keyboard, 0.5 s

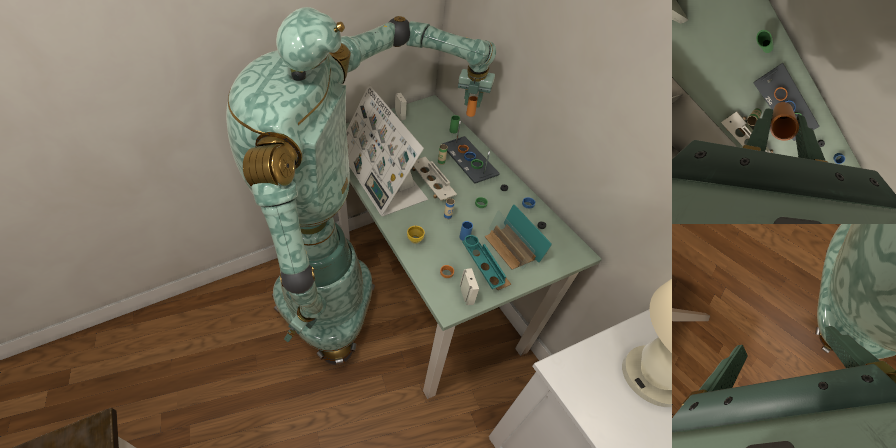R -264 1447 726, -40 91 7, 49 14 86, 110. L 420 952 1337, 6 99 14, 91 0 -41, 32. Base. Camera 1956, -6 77 64, 100 8 0

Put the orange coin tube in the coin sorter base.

L> a9 f93 w10 q1 x10
